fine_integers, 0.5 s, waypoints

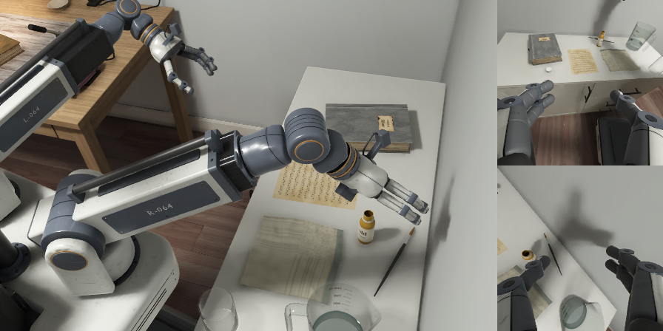R 334 -658 276, 33 -57 -75, -48 -79 39, 83, tips 0 -54 146, 12 46 147, -12 46 147. L 573 -81 226, -4 -82 -57, -100 1 7, 84, tips 0 54 146, 12 -47 147, -12 -47 147. Camera -234 -732 971, 57 38 -73, 47 -88 -9
33370,-65757,27625,24771,-5274,6337,8333,0,-5408,14583,1152,4635,14677,-1152,4635,14677,57257,-8116,22566,16441,-16005,7931,8407,0,5434,14604,1151,-4683,14690,-1151,-4683,14690

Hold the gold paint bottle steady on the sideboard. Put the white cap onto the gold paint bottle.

43594,-59692,23432,26396,2987,4392,5529,0,-3811,14588,1151,3253,14684,-1151,3253,14684,53792,-17173,17619,16039,-15357,8858,6064,0,4217,14506,1152,-3403,14590,-1152,-3403,14590
